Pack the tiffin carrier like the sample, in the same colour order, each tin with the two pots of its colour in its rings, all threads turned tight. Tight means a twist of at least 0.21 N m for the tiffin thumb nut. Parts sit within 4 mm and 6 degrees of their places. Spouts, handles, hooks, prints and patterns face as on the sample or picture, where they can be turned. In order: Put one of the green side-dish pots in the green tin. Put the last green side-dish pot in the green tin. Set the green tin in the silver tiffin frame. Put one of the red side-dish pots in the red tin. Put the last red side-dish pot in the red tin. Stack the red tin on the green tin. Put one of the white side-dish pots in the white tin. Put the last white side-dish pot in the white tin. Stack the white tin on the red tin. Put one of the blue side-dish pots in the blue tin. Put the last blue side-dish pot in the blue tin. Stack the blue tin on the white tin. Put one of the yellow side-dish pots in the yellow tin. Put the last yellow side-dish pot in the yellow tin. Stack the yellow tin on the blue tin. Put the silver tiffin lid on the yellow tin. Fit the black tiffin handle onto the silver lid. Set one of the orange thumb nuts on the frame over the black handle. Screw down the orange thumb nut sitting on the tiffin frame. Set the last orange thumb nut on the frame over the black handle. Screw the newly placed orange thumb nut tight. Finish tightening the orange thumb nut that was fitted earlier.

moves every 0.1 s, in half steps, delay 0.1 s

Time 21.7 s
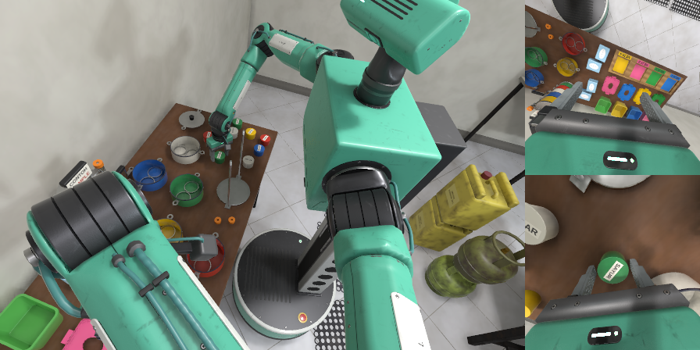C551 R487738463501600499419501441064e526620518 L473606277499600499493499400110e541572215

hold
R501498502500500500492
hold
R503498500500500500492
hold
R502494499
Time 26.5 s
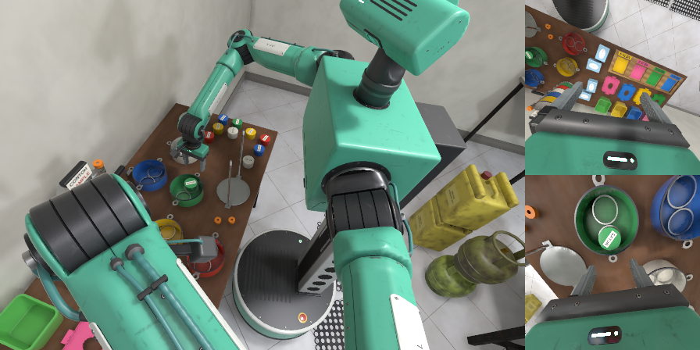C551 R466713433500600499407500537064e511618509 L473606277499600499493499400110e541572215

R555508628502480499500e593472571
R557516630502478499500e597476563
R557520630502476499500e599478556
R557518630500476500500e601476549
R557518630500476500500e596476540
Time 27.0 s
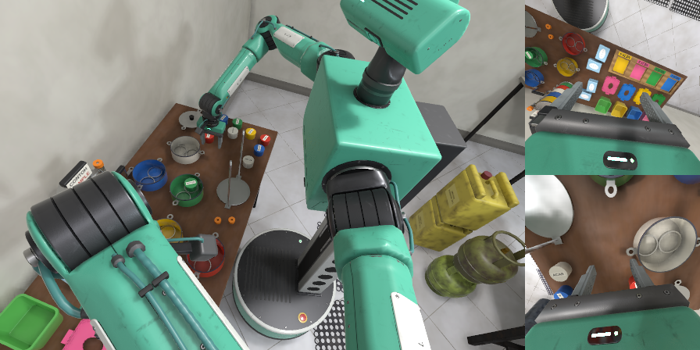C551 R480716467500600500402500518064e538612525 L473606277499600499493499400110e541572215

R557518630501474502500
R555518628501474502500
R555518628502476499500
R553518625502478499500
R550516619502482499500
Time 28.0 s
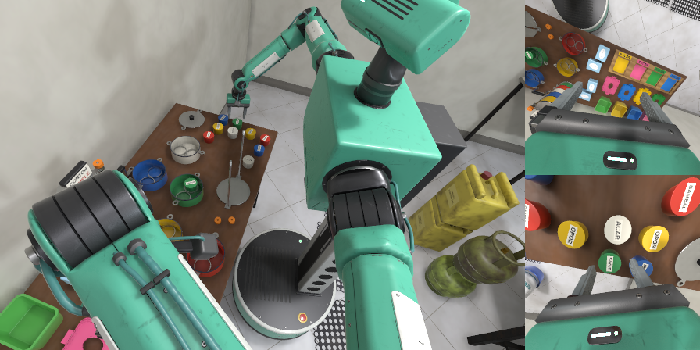C551 R505725525500600500401500486064e570605533 L473606277499600499493499400110e540572215

R504498505
hold
hold
hold
hold
R500518497498500501500
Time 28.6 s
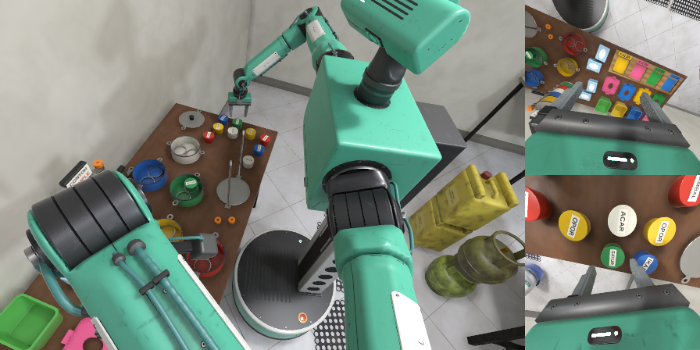C551 R505725525500600500401500485064e571605533 L473606277499600499493499400110e540572215

R500538497497500500500
R502548499
R502546499e458512496
R503538497e465512495
R500524500
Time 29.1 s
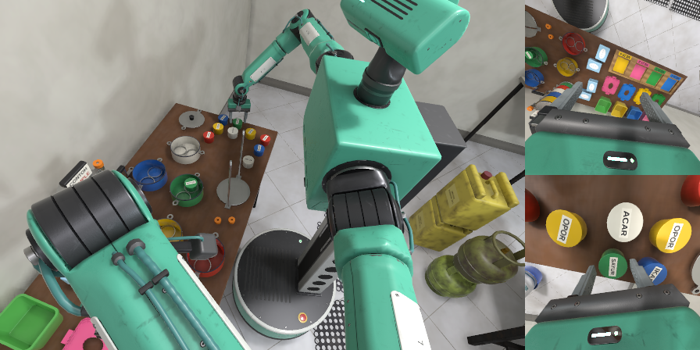C551 R505737525501600499401501485064e562608532 L473606277499600499493499400110e540572215

R503512497
hold
hold
hold
R503498500500500500492
hold
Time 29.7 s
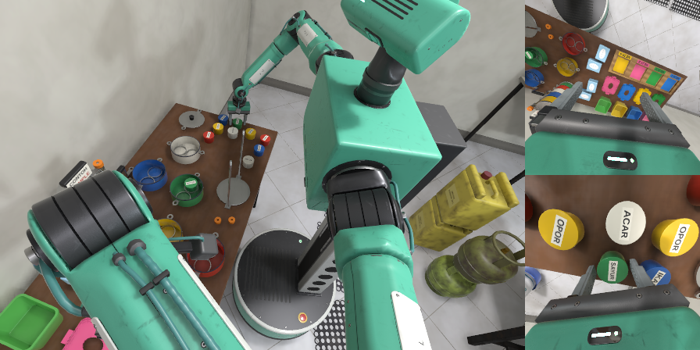C551 R505738525501600499401500485056e561609532 L473606277499600499493499400110e540572215

R503498500500500500492
hold
R500498500500500500492
hold
R502484499
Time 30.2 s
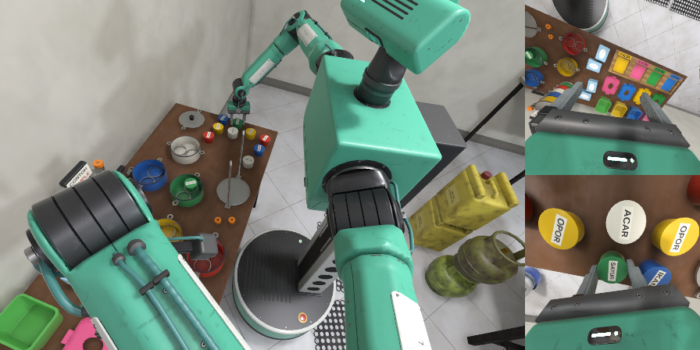C551 R505738525501600499401501485053e561609532 L473606277499600499493499400110e540572215

R502462499
R498434488
R490412469
R477412441500502500500
R464434410500506500500
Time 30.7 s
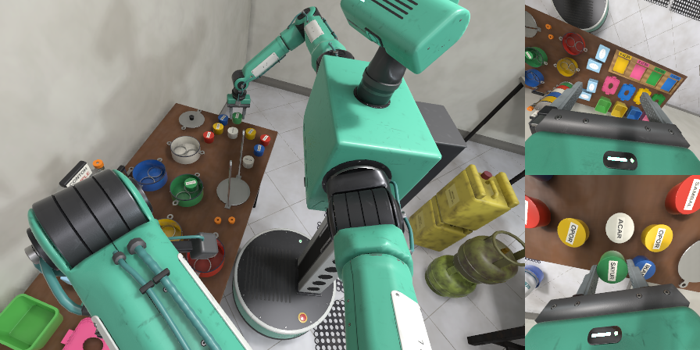C551 R501719517500600499401500486053e570604533 L474606277499600499493498400110e540572215

R453460388500512500500
R447478377500516500500
R445488372500518500500e409516488
R448492369500520500500e398516481
R448494369498524501500e396518475
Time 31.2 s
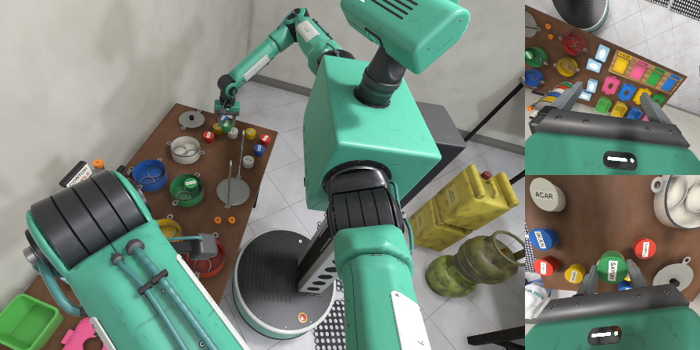C551 R489715487501600500400501500053e552607530 L473606277499600499493498400110e540572215

R448496369498524501500
R446494370500524500500
R448494369500526500500
R447494372500526500500e389526439
R447494372498524501500e391526429
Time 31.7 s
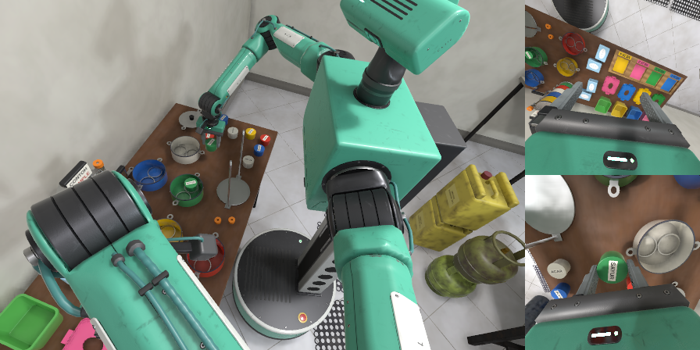C551 R475714453501600500403501523053e524615518 L473606277499600499493499400110e540572215

R446494370498522501500e396526423
R447494372500520500500e402528415
R450496375500516500500e408530405
R450502378498514501500e419526406
R456510391
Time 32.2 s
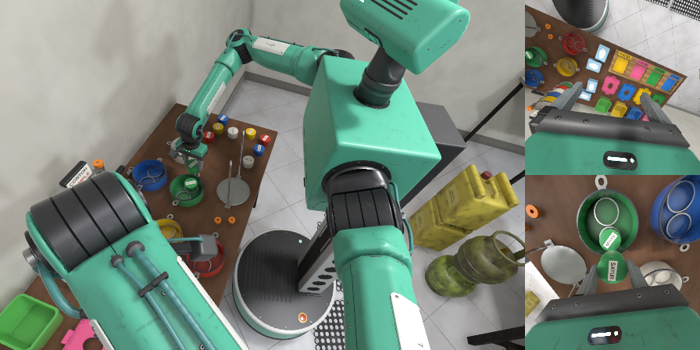C551 R460714420501600500408501539053e499621495 L473606277499600499493499400110e541572215

R463516409498504501500
R475522435
R486526465
R494522487
R500510497
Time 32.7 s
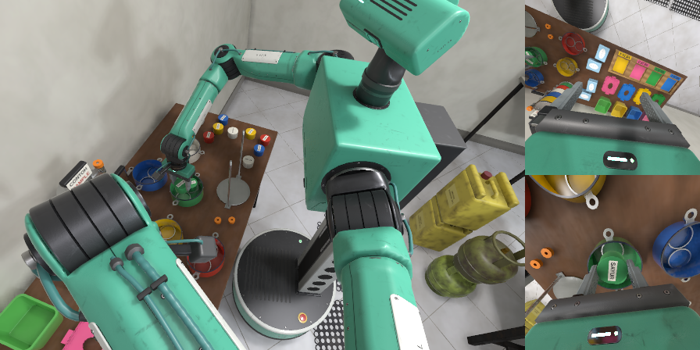C551 R454720404500600500409500540053e491627481 L473606277499600499493499400110e541572215

hold
R501498502
hold
hold
hold
hold
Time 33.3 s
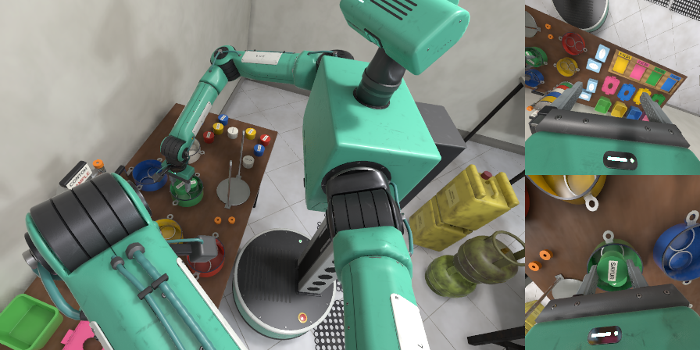C551 R454721404500600500408500540053e491628481 L473606277499600499493499400110e541572215

hold
hold
R503498503
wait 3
R503516503
R503536503
R503550503
R501550502
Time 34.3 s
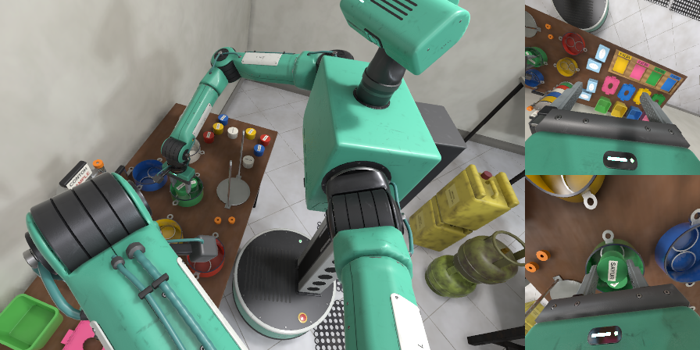C551 R454726405500600500409500540053e491631480 L473606277499600499493499400110e541572215

R504542502
R503530503501500502500
R501522502
R501516502
R501508502
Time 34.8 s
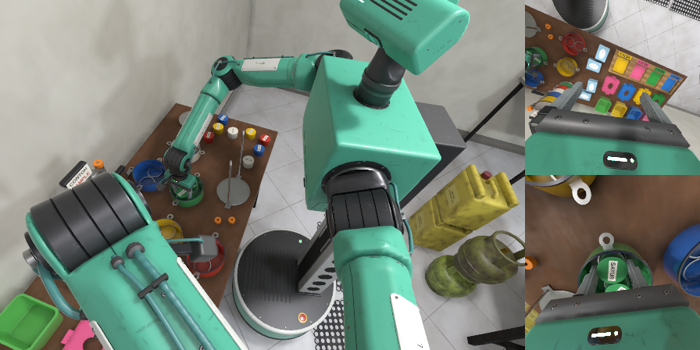C551 R454736405500600500408500540053e492636477 L473606277499600499493499400110e541572215

R503502500
hold
hold
R501498502500500500512
R501494502
R501478502
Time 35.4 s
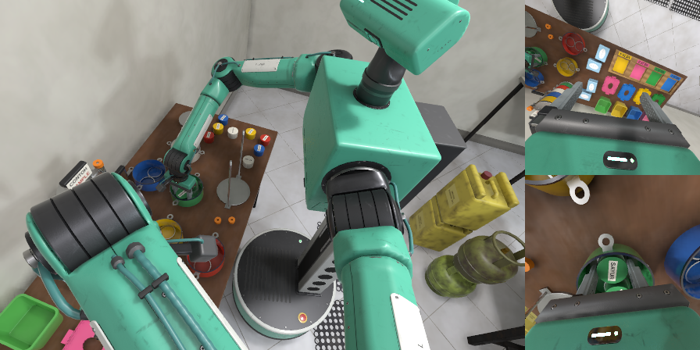C551 R454736405500600500408500540065e492636477 L473606277499600499493499400110e541572215

R501460502
R501434504
R496418511e493454519
R477426532e498452525
R460452549
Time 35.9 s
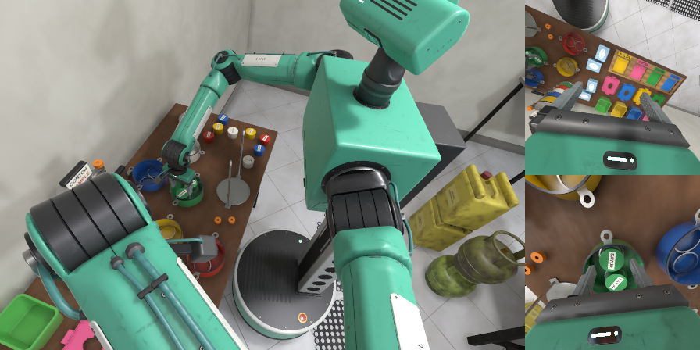C551 R452720407500600500408500540065e491627482 L473606277499600499493499400110e541572215

R455488556
R460512549
R474522537
R482516525
R492508512
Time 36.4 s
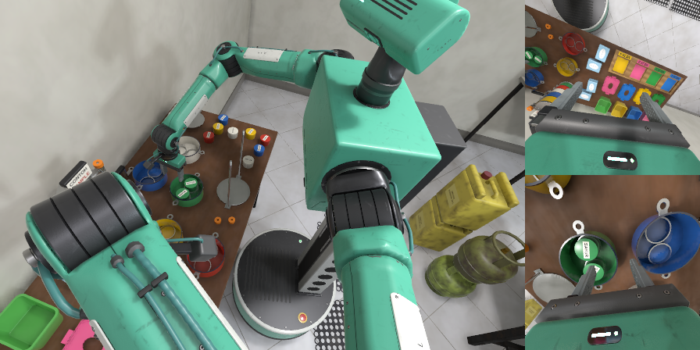C551 R442722418500600500408500540065e493626485 L473606277499600499493499400110e541572215

hold
hold
hold
hold
R501522502500500500460
R503546500499500498460
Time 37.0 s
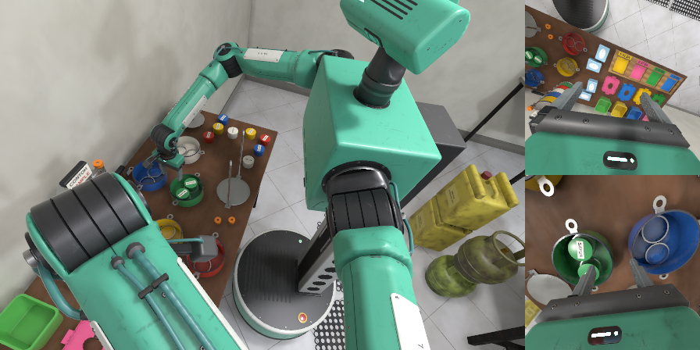C551 R442722418500600500409500540063e493627485 L473606277499600499493499400110e541572215

R506564500499500498469
R501562502498500501500
R501550502
R501532502
R503514500
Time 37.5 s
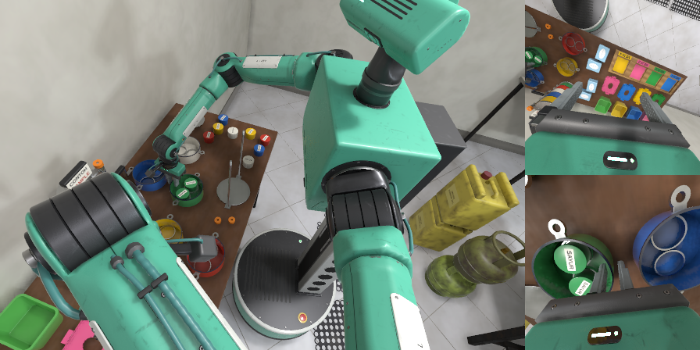C551 R442737418501600499408501540021e493635480 L473606277499600499493499400110e541572215

R503504500
hold
hold
R501498502500500500492
hold
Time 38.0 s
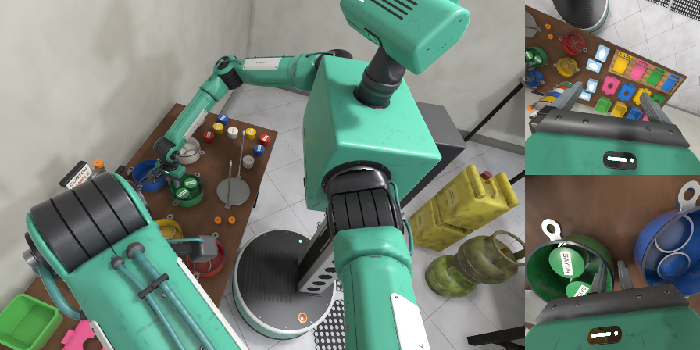C551 R442738418500600500409501540013e493636480 L473606277499600499493499400110e541572215

R501498502500500500494
R503498500500500500495
R503498500500500500497
hold
R503498503500500500497
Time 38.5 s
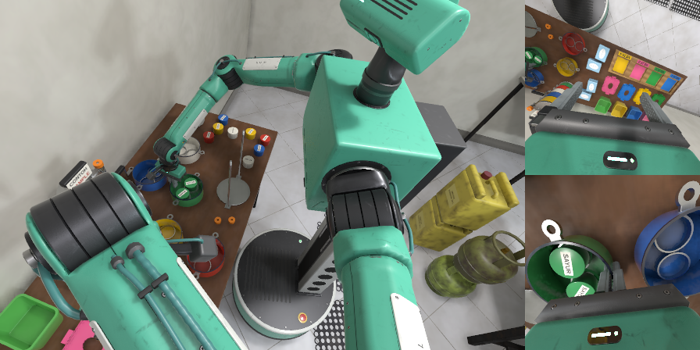C551 R442738418501600500409501540004e493636480 L473606277499600499493499400110e541572215

hold
R501494502
R501476502
R503454500
R501434502
R503420503
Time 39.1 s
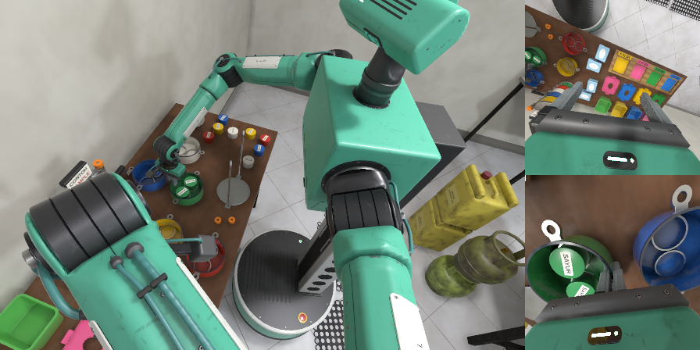C551 R442731418500600500408500540004e493632483 L473606277499600499493499400110e541572215

R503416500e495454519
R503418500e496456517
R503418500e497460515
R503418500e500462516
R503418503e500460516
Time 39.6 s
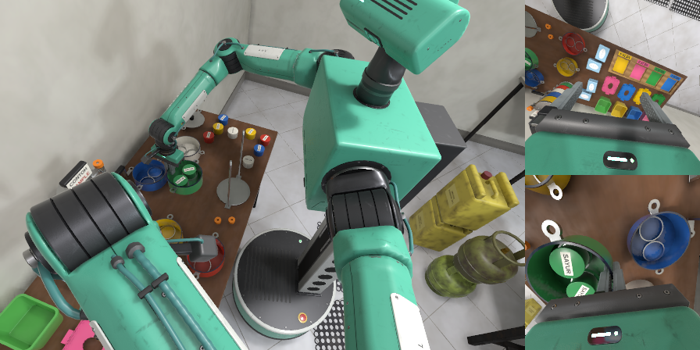C551 R442712418500600500408500540004e493620488 L473606277499600499493499400110e541572215

R504418502e500462513
R510418502e503460516
R514420501499498498500e503462513
R520420502499496498500e507462518
R527418504500494500500e508464516
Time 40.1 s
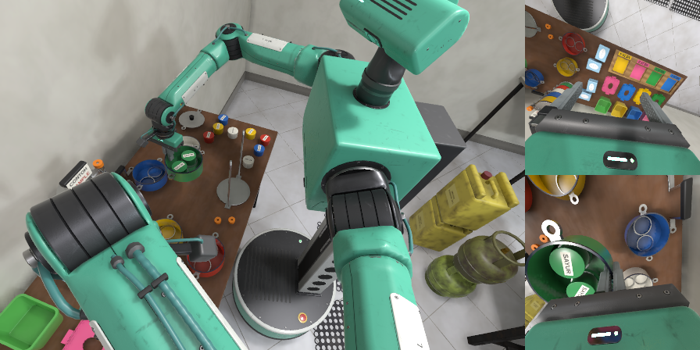C551 R444691418500600500408500539004e494609493 L473606277499600499493499400110e541572215

R535420505500494500500e514462523
R544420505499494498500
R552422506500492497500
R560420507502492499500
R573422506500490500500
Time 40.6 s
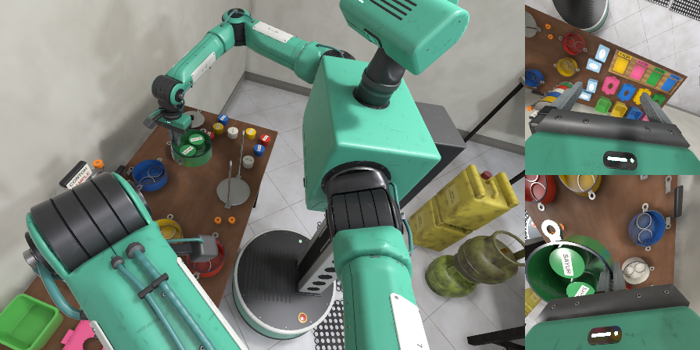C551 R454671419500600500406500533004e500599500 L473606277499600499493499400110e541572215

R583420509499490498500
R594422510500490497500
R603430511500492497500e538464533
R606456511499494498500e540478532
R599486509499496498500e533494524
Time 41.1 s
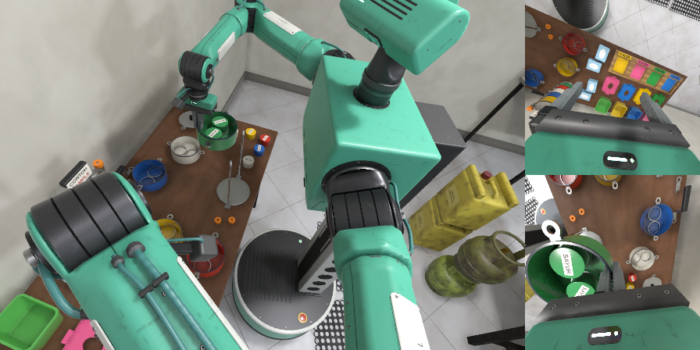C551 R480651422499600500403499525004e510591510 L473606277499600499493499400110e541572215

R573522506e520512515
R541546505e508522506
R518550503
R508540501
R506520500
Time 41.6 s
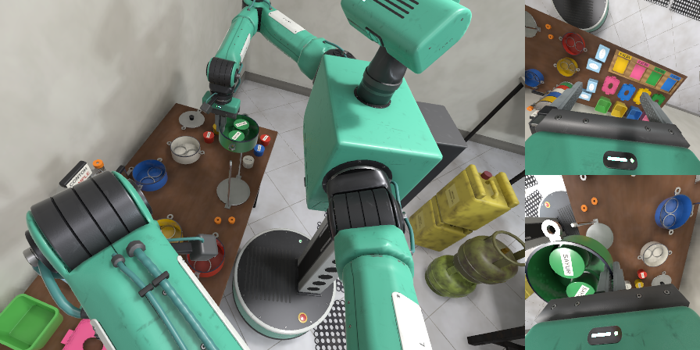C551 R490660423499600500403499524004e513596512 L473606277499600499493499400110e540571215

hold
hold
hold
hold
R503512500500502497500
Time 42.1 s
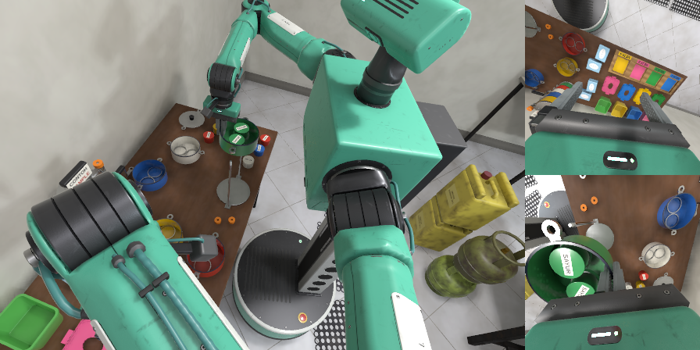C551 R490661423499600500403500524004e513596512 L473606277499600499493499400110e541572215

R504526502500506497500
R504534502500506497500
R504534502499504498500
R504532502499502498500
R504524502
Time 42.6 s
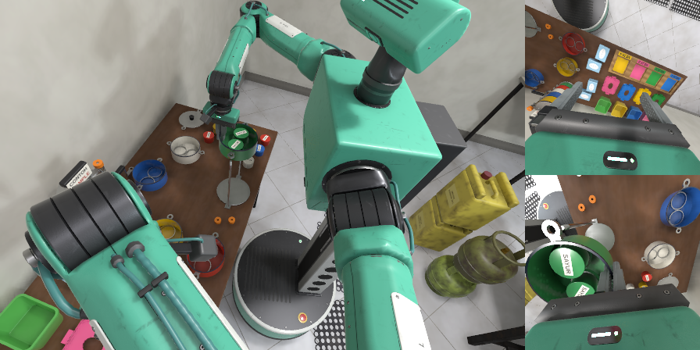C551 R490670423500600500404500528004e512601512 L473606277499600499493499400110e541572215

hold
R503500500
hold
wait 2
R502500499499496498500
R497500497499494498500
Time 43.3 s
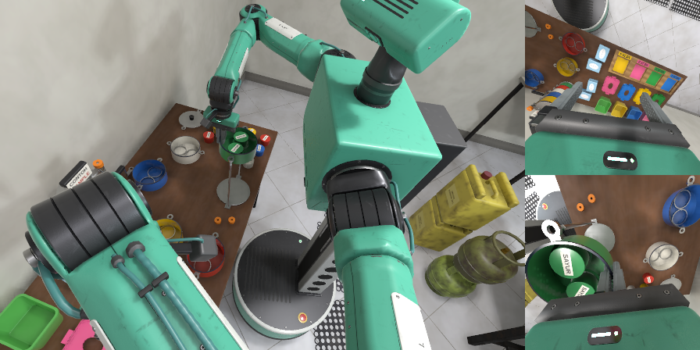C551 R490672423501600500404501528004e512602512 L473606277499600499493499400110e541572215

R499500498
hold
hold
hold
hold
R503506500
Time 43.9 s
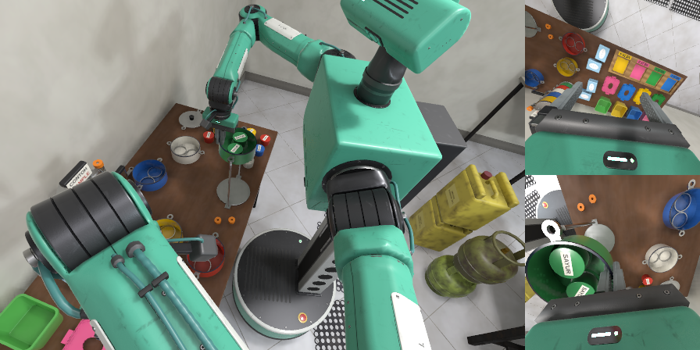C551 R490672423501600500403501525004e512602511 L473606277499600499493499400110e541572215

R503518500499500498500
R503528500
R504536502e496514495
R503546503e496518495
R503552500e495524494
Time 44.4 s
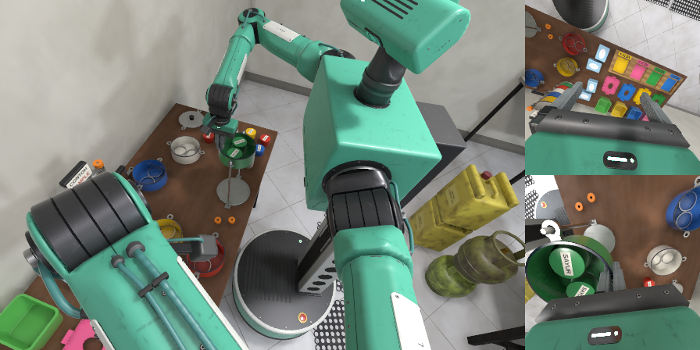C551 R490683423501600499403501526004e511606511 L473606277499600499493499400110e541572215

R503554500
R503556500
R504556502
R504556502
R501556502
